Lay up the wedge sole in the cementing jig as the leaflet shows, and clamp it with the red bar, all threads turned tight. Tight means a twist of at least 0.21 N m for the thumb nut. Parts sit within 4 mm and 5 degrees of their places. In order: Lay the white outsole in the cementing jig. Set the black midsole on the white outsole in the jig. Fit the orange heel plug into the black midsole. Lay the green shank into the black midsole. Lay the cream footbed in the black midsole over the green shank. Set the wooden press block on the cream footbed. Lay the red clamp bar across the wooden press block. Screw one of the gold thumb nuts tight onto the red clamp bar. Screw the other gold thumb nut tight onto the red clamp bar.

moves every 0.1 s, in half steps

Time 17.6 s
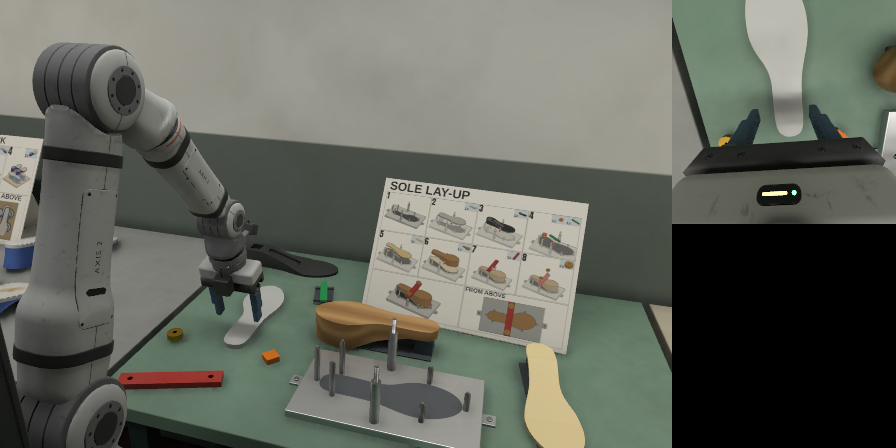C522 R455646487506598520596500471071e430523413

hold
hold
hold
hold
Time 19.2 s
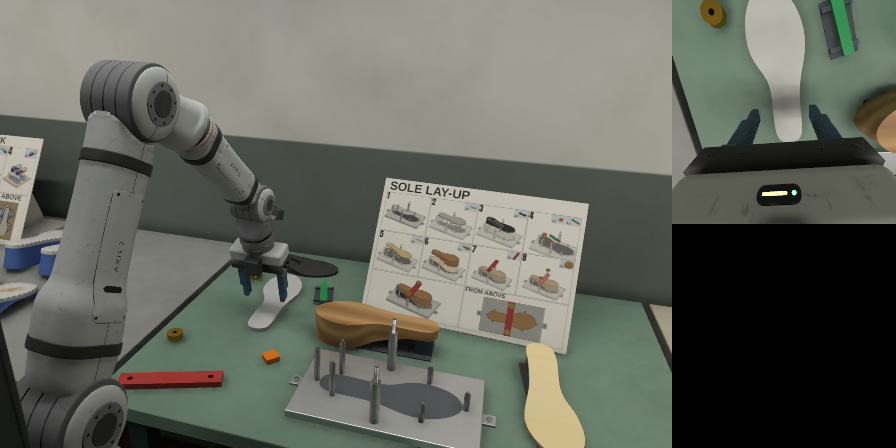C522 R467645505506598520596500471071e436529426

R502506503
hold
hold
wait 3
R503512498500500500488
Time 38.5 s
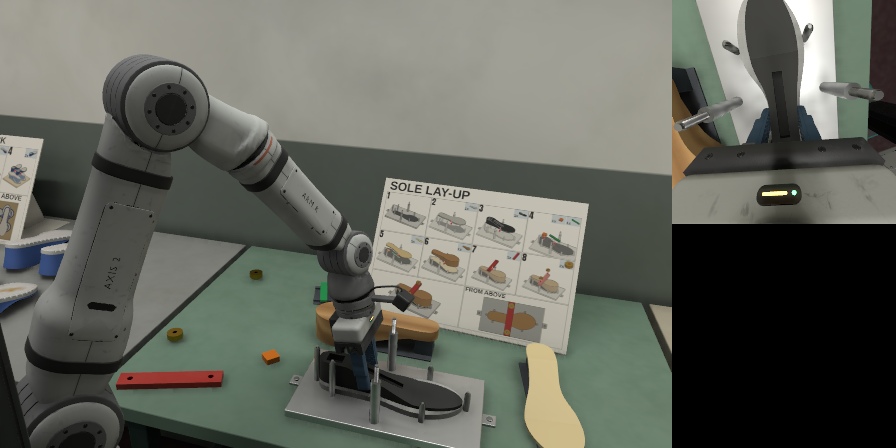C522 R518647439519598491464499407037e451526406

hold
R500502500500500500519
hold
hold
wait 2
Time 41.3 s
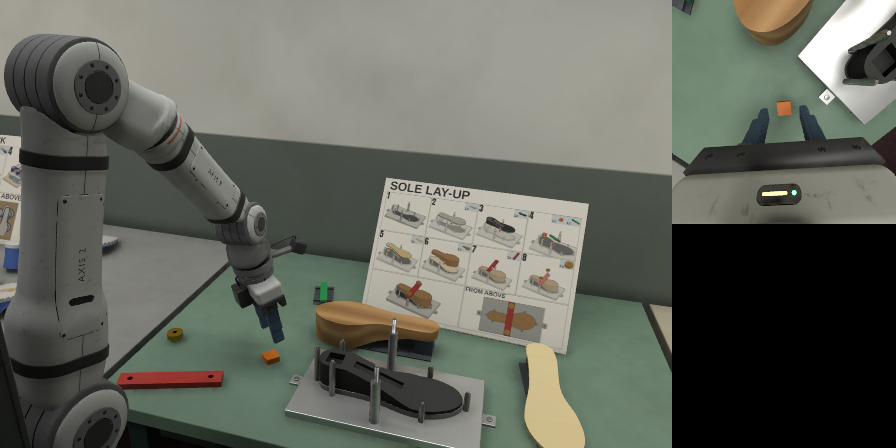C522 R474643465518598511551500414044e430521401

hold
R500500500
hold
hold
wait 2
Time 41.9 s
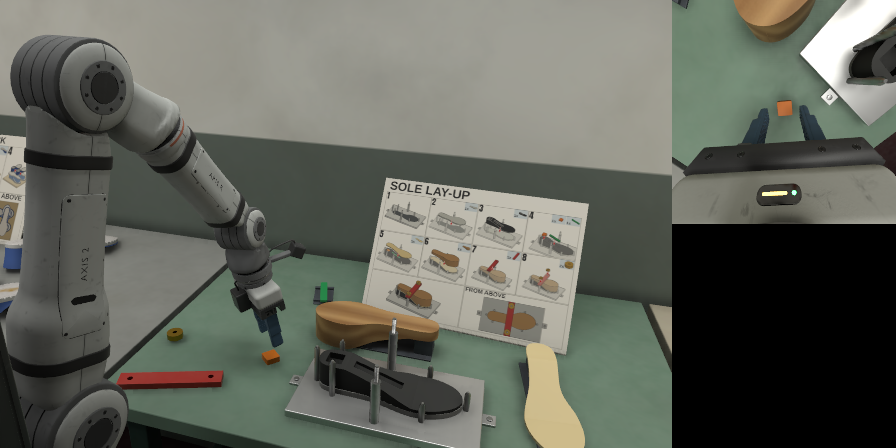C522 R474644465518598511552500414044e430521402

R502514499498500501496
R502528499
R503538501498500501496
R500536500500500500496
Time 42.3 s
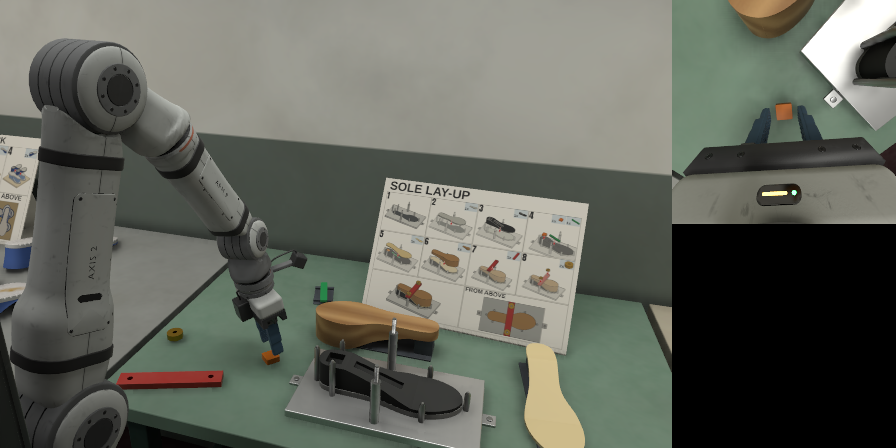C522 R474650465518598510552499414036e433522406

R499530498
R499524498
hold
R500504500
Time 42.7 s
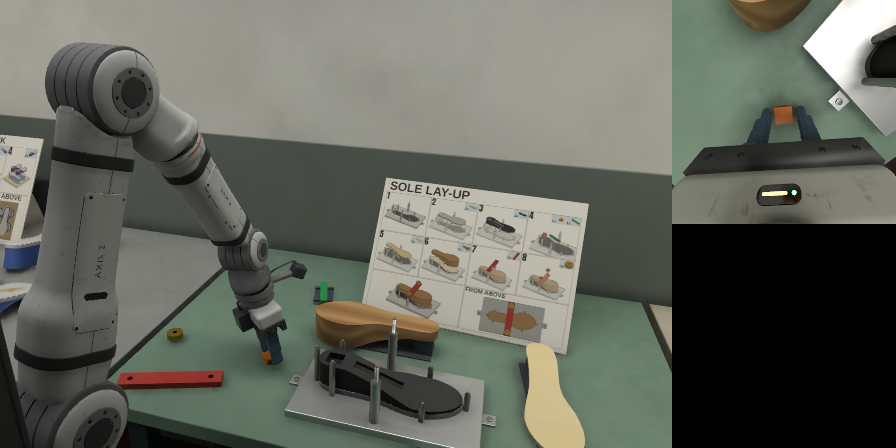C522 R474654465518598510552499414036e435523410

hold
hold
R500500500500500500497
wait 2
R500500500500500500497
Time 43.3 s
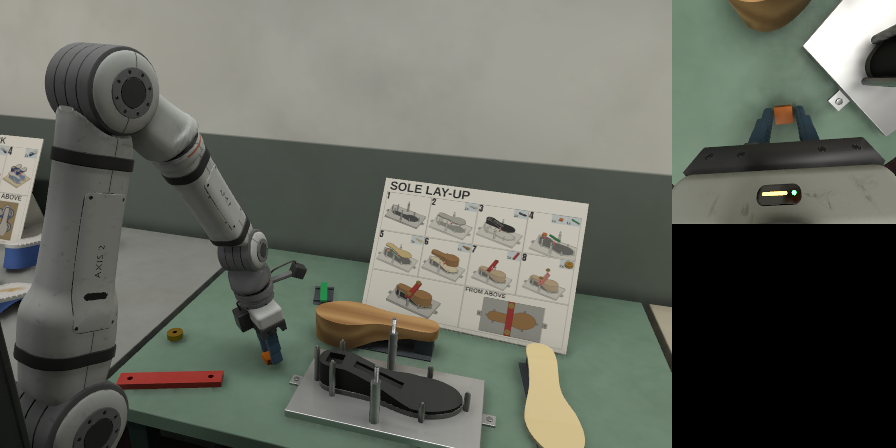C522 R474654465518598510552499414033e435523410

hold
R500498500500500500497
hold
R500500500500500500497
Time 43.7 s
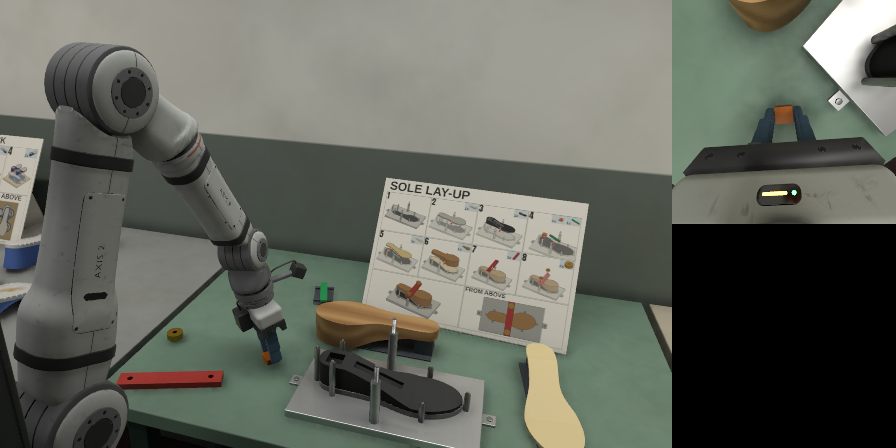C522 R474654465518598510552499414026e435523410

hold
R500500500500500500497
hold
R500500500500500500497
hold
R500500500500500500497
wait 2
R500480500500498500500
R504456500
R516432492504490500500
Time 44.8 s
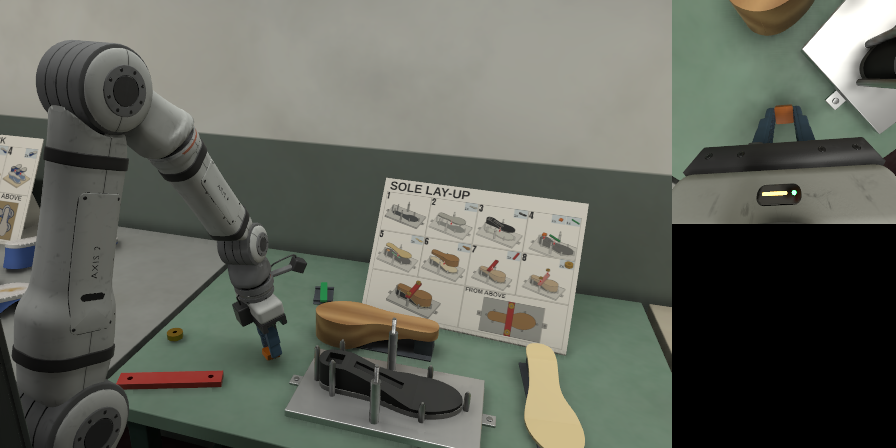C522 R474649465518598510552499415025e433522407

R531418486509480495500
R555414471512466488500
R576422459511454484500
R587444447501446486500
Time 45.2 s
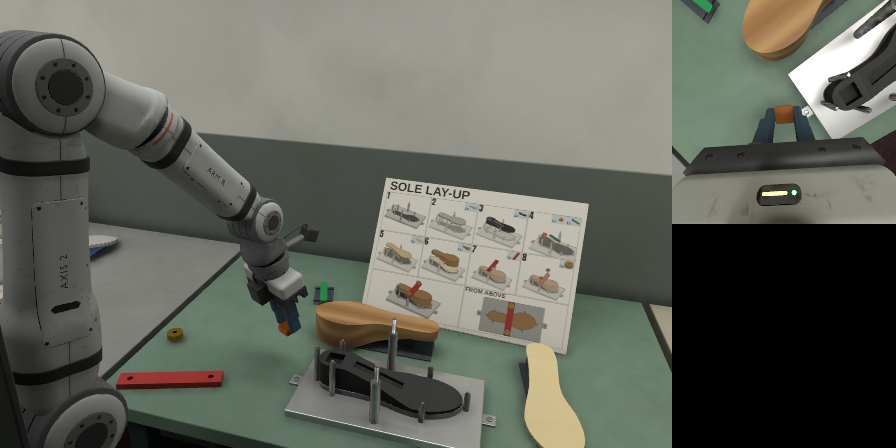C522 R485632459520595522571501429025e426519391

R589466442489442490500
R579492445485446502500
R564512452486452511500
R542528465488466512500
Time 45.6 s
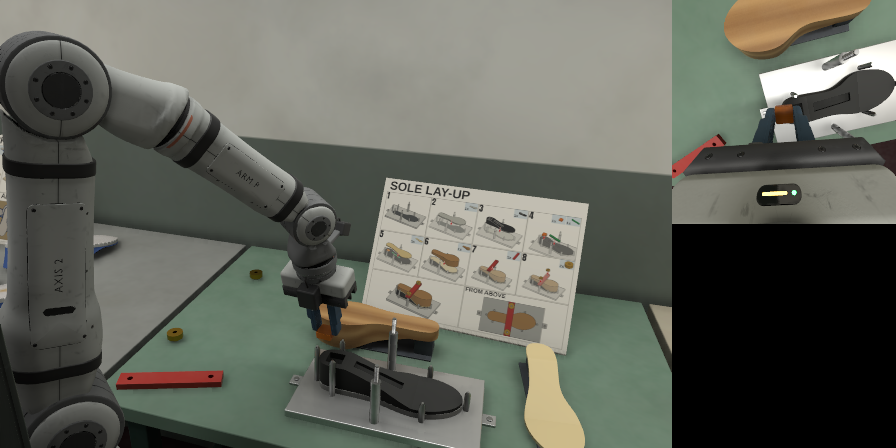C522 R501629447511597522592498461025e431520392

R523536479492480507500
R508528490
R502512496500498500500
hold
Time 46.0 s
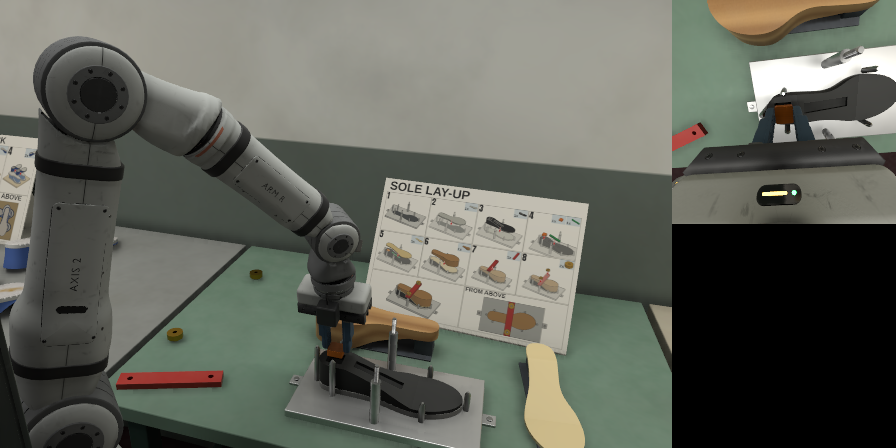C522 R504634445506598520595501470025e437521395

hold
hold
hold
hold
R499512503
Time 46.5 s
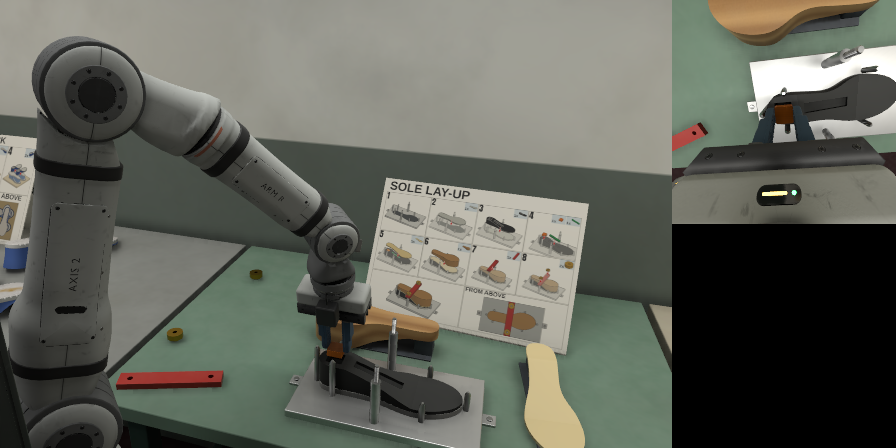C522 R504634445506598520595500470025e437521395

R498522504
R499526503
R500518500
R500512500
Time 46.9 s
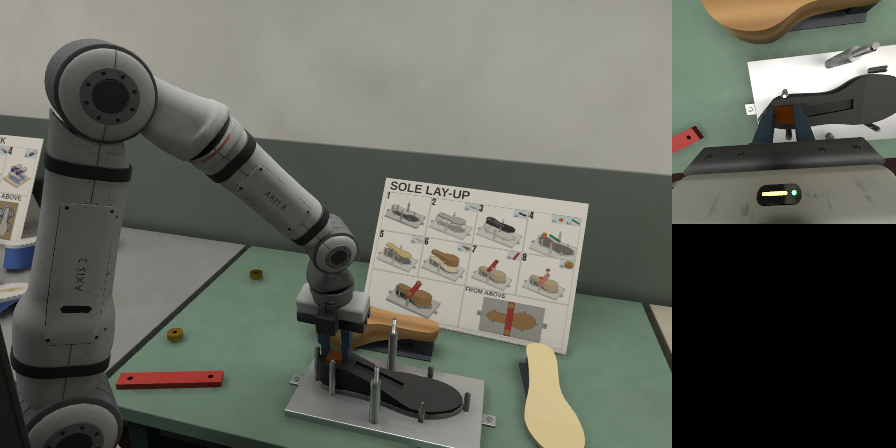C522 R503639445506598520595500470025e440521396

hold
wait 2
R500500500500500500505
hold
hold
